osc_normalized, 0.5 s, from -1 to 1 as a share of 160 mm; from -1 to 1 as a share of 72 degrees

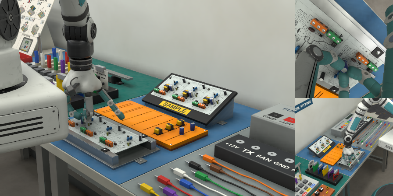R 378 352 29, 0 0 -100, 5 100 0, 8, tips 0 -12 133, 97 -32 142, 7 10 133, -7 10 132, -101 -33 139. Base. Camera -56 -691 488, 50 80 -33, 85 -52 1

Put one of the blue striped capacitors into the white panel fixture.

[0.000, 0.002, -0.021, 0.000, 0.000, 0.000, 1.00, 0.000, 0.000, 0.000, 0.000, 0.000, 0.000, 0.000, 0.000, 0.000, 0.000, 0.000, 0.000, 0.000, 0.000, 0.000, 0.000, 0.000, 0.000]
